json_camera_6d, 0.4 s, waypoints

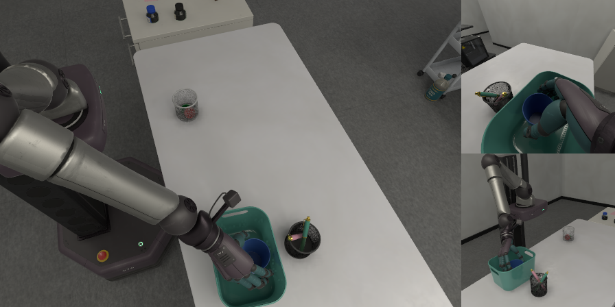R 60 237 728, 48 19 86, 48 77 -43, 85, tips 15 -3 124, 21 97 126, 4 96 125, -12 97 121, -27 93 108. Camera 1574, 2 -50 -87
{"arm": {"position": [0.060, 0.237, 0.728], "rotation": [0.740, -0.614, -0.273, 0.475, 0.765, -0.434], "gripper": 0.085, "thumb": [0.015, -0.003, 0.124], "index": [0.021, 0.097, 0.126], "middle": [0.004, 0.096, 0.125], "ring": [-0.012, 0.097, 0.121], "little": [-0.027, 0.093, 0.108]}}

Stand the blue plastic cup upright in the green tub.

{"arm": {"position": [0.045, 0.203, 0.653], "rotation": [0.741, -0.613, -0.273, 0.476, 0.767, -0.431], "gripper": 0.085, "thumb": [0.016, -0.004, 0.124], "index": [0.021, 0.097, 0.126], "middle": [0.004, 0.097, 0.125], "ring": [-0.012, 0.097, 0.121], "little": [-0.028, 0.097, 0.106]}}
